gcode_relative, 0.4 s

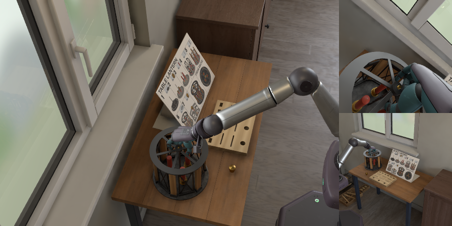R 731 104 195, 11 1 -99, 99 -5 11, 37, tips 15 11 124, 15 83 125, 6 44 74, -10 40 66, -22 39 59. Base. Camera 410 1055 1631, 22 -60 -77, -96 -28 -5

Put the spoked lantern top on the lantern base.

G91 G1 X0.2 Y-0.1 Z15.5 A0.0 B0.0 C0.0 S36.9
M100 (middle) 1.0 -0.2 -0.3
